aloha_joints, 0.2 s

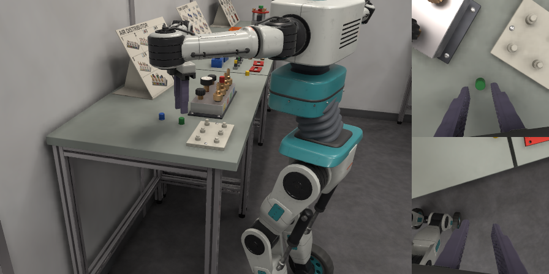R joints 121 93 -100 127 -78 107 39, 299 -400 1028, 0 0 -100, -5 -100 0, 40. L joints 87 61 -90 122 88 -89 -57, 380 251 920, 0 0 -100, -89 46 0, 38. Torso joints 370. Base. Camera -396 1185 1390, 53 -73 -43, -81 -59 2
[1.521, 1.069, -1.568, 2.130, 1.527, -1.549, -0.987, 0.29, 2.108, 1.616, -1.750, 2.212, -1.370, 1.868, 0.675, 0.31, 0.370, 0.000, 0.000, 0.000]

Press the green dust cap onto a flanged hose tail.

[1.512, 1.067, -1.572, 2.131, 1.517, -1.542, -0.984, 0.29, 2.108, 1.616, -1.750, 2.212, -1.370, 1.868, 0.675, 0.31, 0.370, 0.000, 0.000, 0.000]
